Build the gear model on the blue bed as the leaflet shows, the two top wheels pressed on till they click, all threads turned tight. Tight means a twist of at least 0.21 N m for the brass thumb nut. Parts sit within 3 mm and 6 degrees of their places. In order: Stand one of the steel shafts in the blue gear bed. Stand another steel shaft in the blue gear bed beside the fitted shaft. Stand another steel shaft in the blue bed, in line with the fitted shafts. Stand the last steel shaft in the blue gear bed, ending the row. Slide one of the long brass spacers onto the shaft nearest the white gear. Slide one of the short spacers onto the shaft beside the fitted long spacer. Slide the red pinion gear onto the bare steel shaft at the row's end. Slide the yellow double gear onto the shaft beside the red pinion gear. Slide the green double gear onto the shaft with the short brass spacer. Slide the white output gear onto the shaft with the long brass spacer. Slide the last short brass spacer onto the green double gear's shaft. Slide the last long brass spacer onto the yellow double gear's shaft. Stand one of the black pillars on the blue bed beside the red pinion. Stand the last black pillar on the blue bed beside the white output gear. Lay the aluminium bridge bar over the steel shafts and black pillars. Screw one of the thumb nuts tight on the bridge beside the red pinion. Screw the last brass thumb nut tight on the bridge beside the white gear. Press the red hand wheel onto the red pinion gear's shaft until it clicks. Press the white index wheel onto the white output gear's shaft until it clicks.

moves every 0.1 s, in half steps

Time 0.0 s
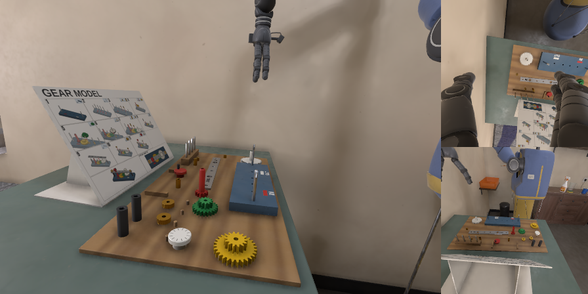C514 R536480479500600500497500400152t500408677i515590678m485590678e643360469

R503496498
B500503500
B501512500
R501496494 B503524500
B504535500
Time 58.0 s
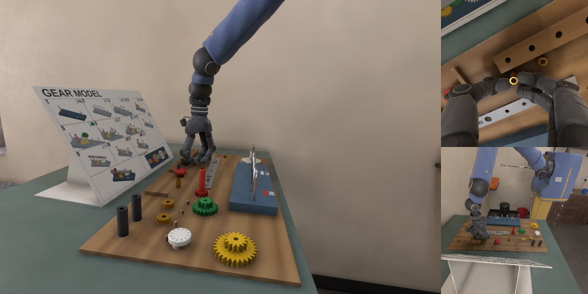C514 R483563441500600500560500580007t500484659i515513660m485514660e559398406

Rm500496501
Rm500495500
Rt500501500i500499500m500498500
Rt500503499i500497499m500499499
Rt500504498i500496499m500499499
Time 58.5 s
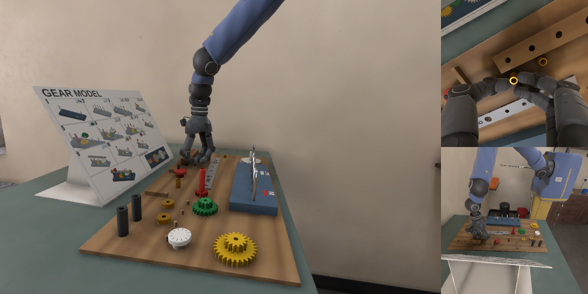C514 R483563441500600500560500580006t500483659i515514660m485509660e559398406

hold
Rt500503499
hold
hold
R507482495500504500500t500503499i500496499
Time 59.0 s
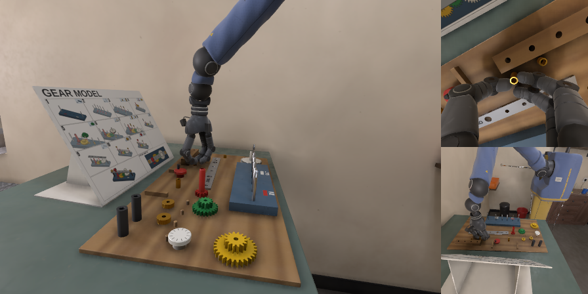C514 R483563441500600500560500580004t500485659i515513660m485508659e559398406

R515468490500510500500
R540454477500522500500i500496498
R567448460500532500500e563462509
R582444449500532500500m500499499e570450502
R589446446502528499500e572450498
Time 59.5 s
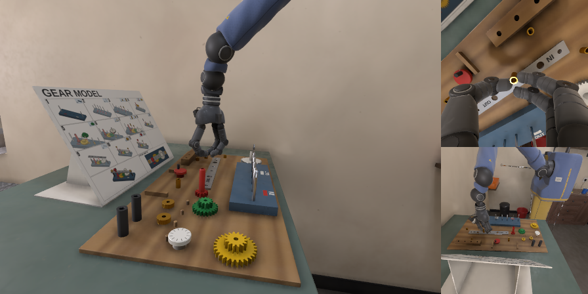C514 R495552434499600500575501566003t500485659i515513660m485508659e574387407

R591448445502530499500e579458500
R591452445499534498500e583464502
R593452444499534498500e585464498
R594450443499530498500e585460491
R589454446499528498500e575464488
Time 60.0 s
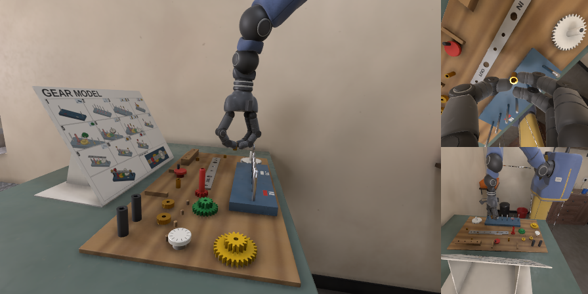C514 R519540420499600501591501542003t500485659i515513660m485508658e599374406

R577462453498528497500
R553478467498526497500
R527494483499520498500
R511504495499512498500
R505506497
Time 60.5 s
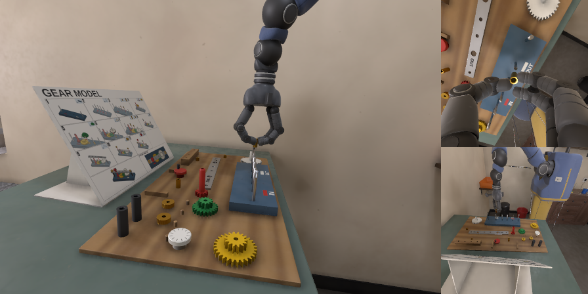C514 R531536412499600500597501523003t500485659i515513660m485508658e610370405

R503504498
R502502496
hold
R502498499
R502498499
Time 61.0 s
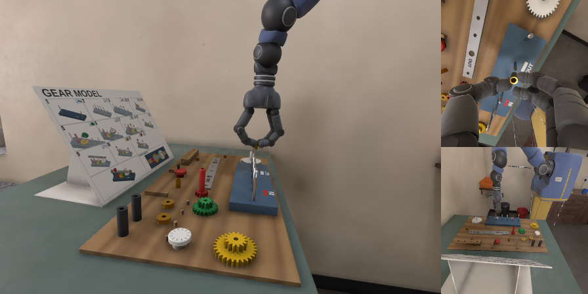C514 R531537412500600500597500523003t500485659i515513660m485508658e610371405

hold
hold
hold
R502498499501500502500
R502502503
R502504506501500504500
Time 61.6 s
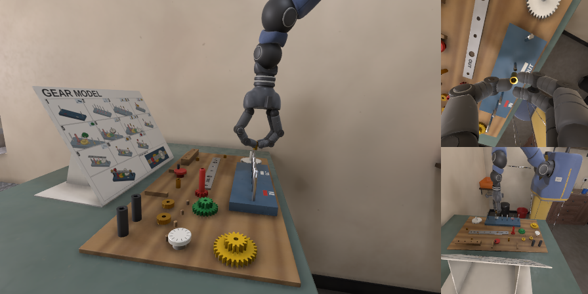C514 R531538413499600500597501523003t500485659i515513660m485508658e610371405

R502506506501500504500
R501506504501500504500
R502506503
R503508500
R502508499
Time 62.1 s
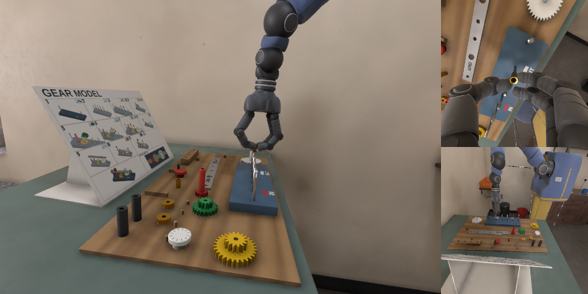C514 R531540414496600500597503523003t500485659i515513660m485508658e612373407

R500508497
R500506497
R502504499
R502500499
hold
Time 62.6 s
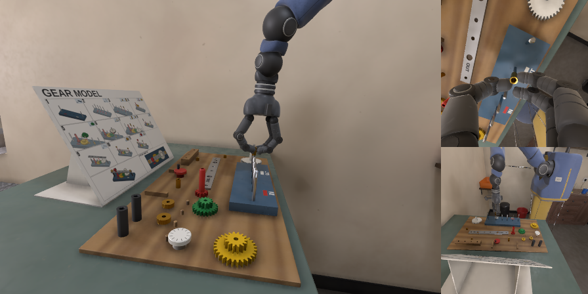C514 R531543414496600500597503523003t500485659i515513660m485508658e611375409

hold
R503508498
R503524498
R502536499
R500542497
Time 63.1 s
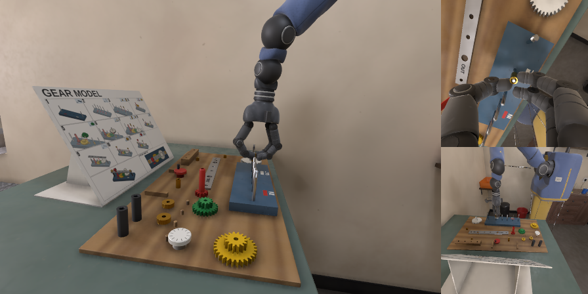C514 R531549414497600500597503523003t500485659i515513660m485508658e609379411

R500540497
R502534499e481530518
R502522499
R500512497i500497499
R502506496t500501500i500499500
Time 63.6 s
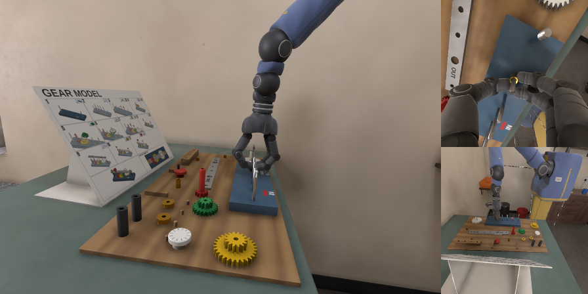C514 R531556414497600500597503523003t500485659i515513660m485508658e605384415

Rt500499500i500501500m500501500
Rt500497500i500502500m500503500
R502496499t500496500i500503500m500504500
Rt500495500i500504500m500505500
Rt500494500i500507500m500511501
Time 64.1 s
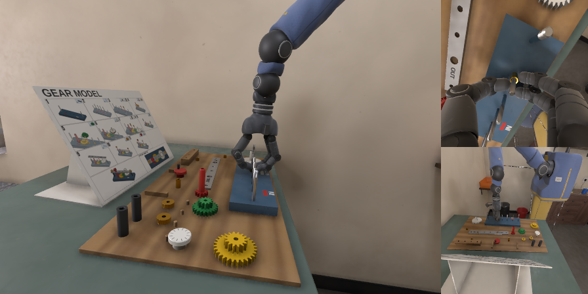C514 R531557414496600500597503523012t500480659i515517661m485512658e605385415

hold
Ri500504499m500508501
hold
hold
hold
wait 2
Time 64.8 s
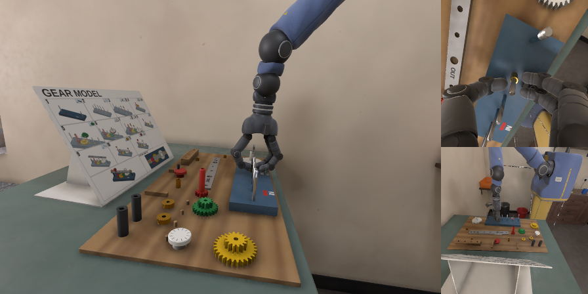C514 R531557414496600500597503523023t500476659i515522660m485521660e605385415

R502480499
R502458499
R502430496
R498412501500498500500
R478418518502484499500
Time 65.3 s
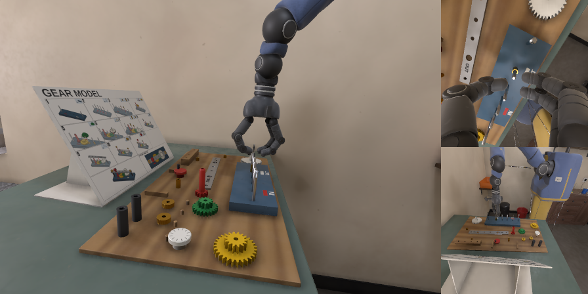C514 R530541415496600501597504525023t500476659i515522660m485521660e610376409

R455442540502468499500e468476476
R433480560500456497500
R418510571500450497500
R419528573500450497500
R424530569502452499500e421554520
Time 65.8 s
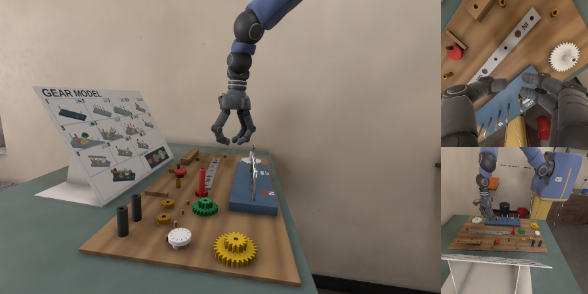C514 R511541432499600500578501563023t500476659i515522660m485521660e593376406

R426530565501454502500e421556517
R426530565501456502500e418556512
R423530567503458500500e429574524
R421534569503462500500e445598540
R432534563501464502500
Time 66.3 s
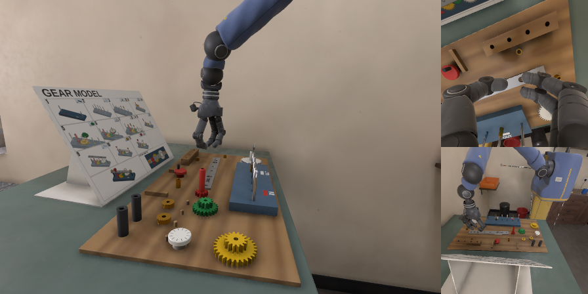C514 R490551451500600499548501588023t500476659i515522660m485521660e575393411

R447528550501464502500
R465518530504468502500
R485512513504478502500
R497508502501488502500
R503506500501496502500
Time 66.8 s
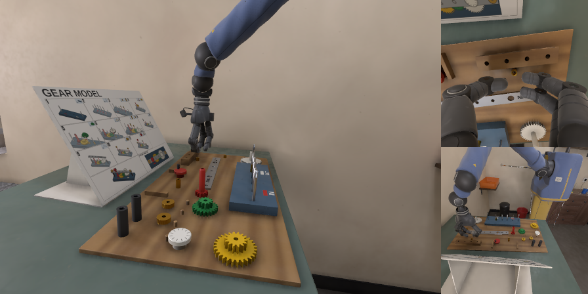C514 R483556457500600500529500596023t500476659i515522660m485521660e563399410

R503508498
R503504498
R500500497
hold
hold
R502498499
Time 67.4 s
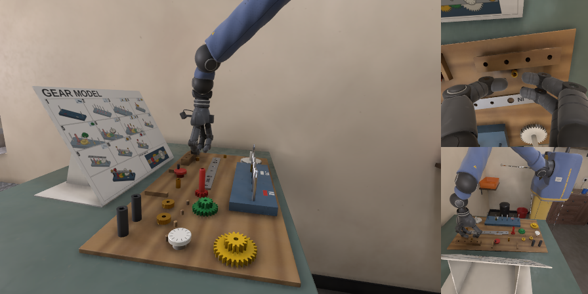C514 R483558457500600500529500596023t500476659i515522660m485521660e563400410

R503508498
R502518496
R502526496
R500526497
R502522499
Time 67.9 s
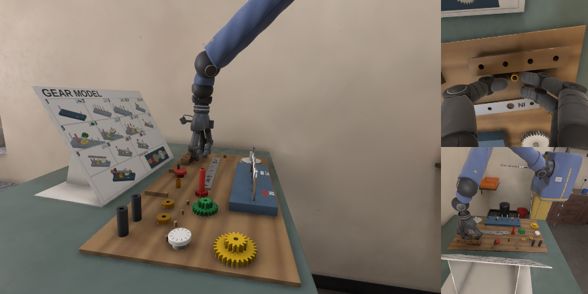C514 R483563457500600500529500596023t500476659i515522660m485521660e561404411

R502512496
R503504498
R503498498
Rt500506499i500496500m500496500
Ri500495500
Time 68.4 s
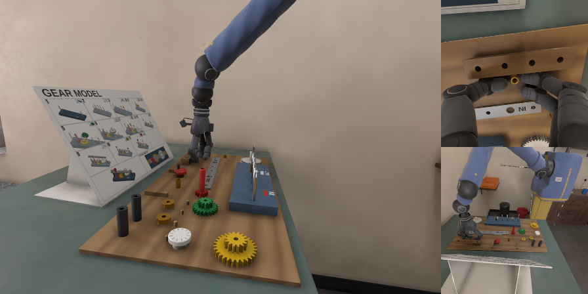C514 R483565457500600500529500596021t500477659i515521660m485521660e561405411

Rm500496500
Rt500503500i500495500m500495500
Rt500502500i500495500
Rt500502500i500495500m500496500
Rt500503500i500495500m500495500
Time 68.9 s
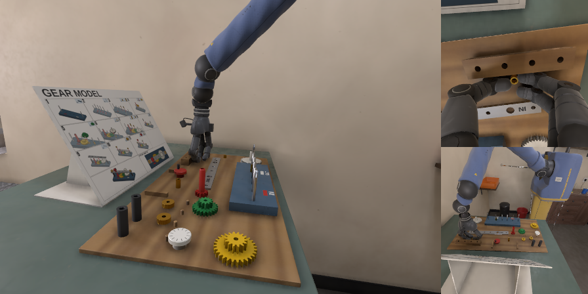C514 R483566457500600500529500596009t500483658i515514660m485514660e561405411

Rt500499500i500501500
Ri500501500m500495500
Rm500495501
Rt500501500i500499500m500501500
Rt500504499i500497499m500500499
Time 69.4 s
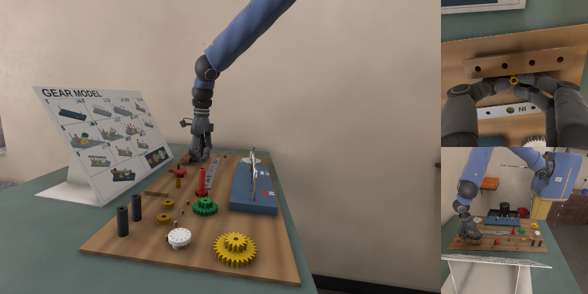C514 R483566457500600500529500596006t500482658i515514660m485508660e561405411

Ri500496499m500500499
hold
Rt500503499
Ri500496499
hold
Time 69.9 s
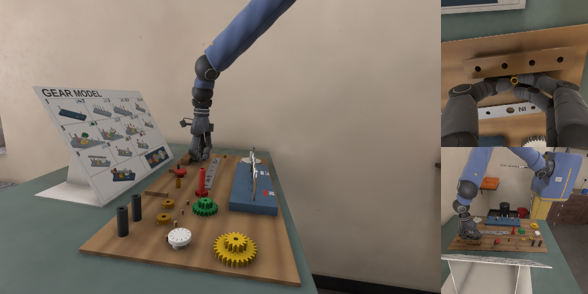C514 R483565457500600500529500596004t500485658i515513660m485508659e561405411

R502494496m500499500
R504480495
R507464490500504500500
R520454473500522500500
R533452457500540500500
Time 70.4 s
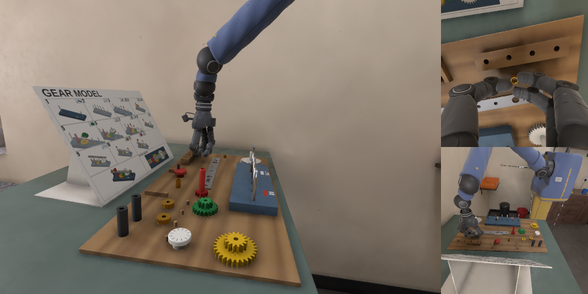C514 R486559453500600500539500592003t500485659i515513661m485508659e565401411

R549454438500548500500e556468509
R561456424500548500500e565466508
R567458415499550498500
R569462411499556498500
R569462411499558498500
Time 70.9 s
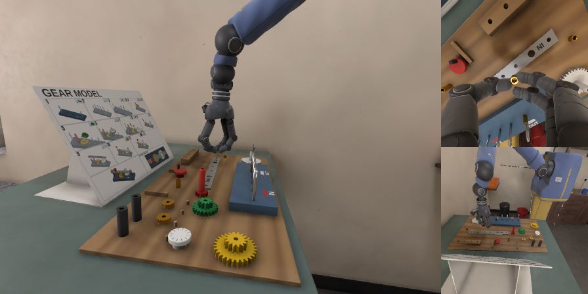C514 R502548432499600501577500563003t500485659i515513661m485508659e586391414

R569464411499560498500
R569464411499558498500
R571464410499554498500
R571464407497550500500
R571466407496548498500e555484498
